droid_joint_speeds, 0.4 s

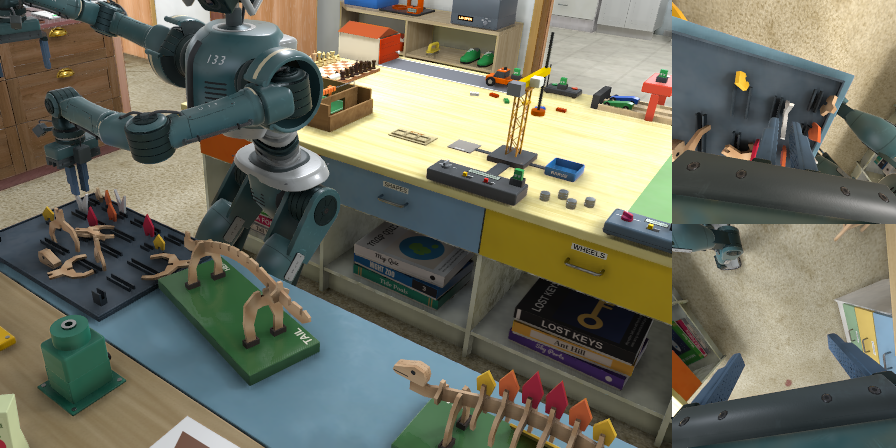R joints 130 82 -105 96 -81 114 -75, 367 -480 279, -1 0 -100, 100 2 -1, 110. L joints 81 -7 -88 77 -99 91 8, 404 -124 77, 0 0 -100, -97 -24 0, 15. Torso joints 312. Base. Camera 875 1272 745, -60 -64 -49, -74 67 3

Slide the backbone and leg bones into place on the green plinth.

[0.00, 0.00, 0.00, 0.00, 0.00, 0.00, 0.00, 0.00, 0.09, 0.42, 0.07, 0.55, 0.09, 0.12, 0.05, 0.82, 0.000, 0.000, 0.000, 0.000]
